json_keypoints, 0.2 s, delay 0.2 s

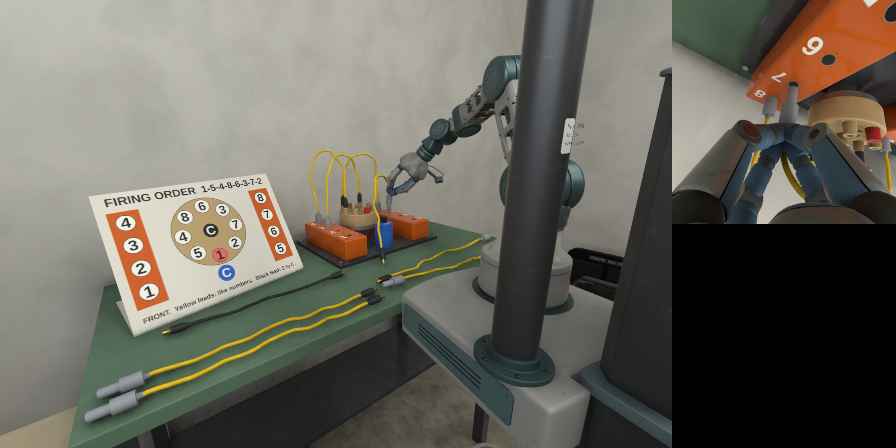R 669 -106 163, 54 39 -75, -20 92 34, 1, tips 0 -8 159, 8 0 160, 0 12 159, -13 0 159. Base. Camera -284 476 355, 90 -33 -27, -36 -93 -5
{"arm": {"points": [604.0, -153.6, 252.8, 670.6, -115.9, 159.9, 666.6, -97.0, 166.9], "thumb": [0.0, -7.8, 158.6], "index": [7.6, 0.0, 160.2], "middle": [0.0, 11.8, 158.5], "ring": [-12.6, 0.0, 159.3]}, "base": [0.0, 0.0, 0.000]}

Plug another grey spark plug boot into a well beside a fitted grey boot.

{"arm": {"points": [603.9, -153.6, 245.7, 671.2, -115.5, 153.4, 667.2, -97.2, 160.2], "thumb": [0.0, 28.5, 129.2], "index": [-44.4, 0.0, 107.2], "middle": [0.0, -37.1, 111.6], "ring": [37.3, 0.0, 111.8]}}
